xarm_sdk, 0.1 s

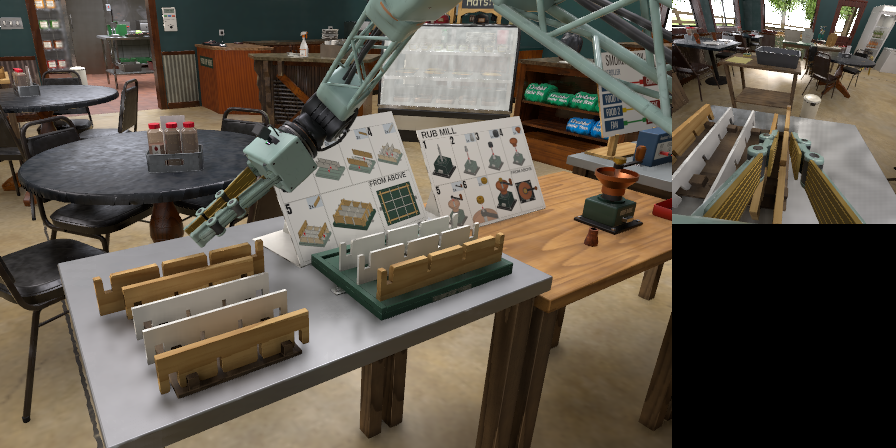R 993 233 131, -3 83 -56, 100 2 -1, 22. Base. Camera 117 481 510, 78 -49 -38, -52 -85 1
arm.set_servo_cartesian([993.2, 233.0, 130.5, -178.6, -56.2, 90.1])
arm.set_gripper_position(108)
base.move(0.0, 0.0, 0.0)

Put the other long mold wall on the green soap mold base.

arm.set_servo_cartesian([997.9, 253.4, 123.3, -179.8, -56.9, 90.1])
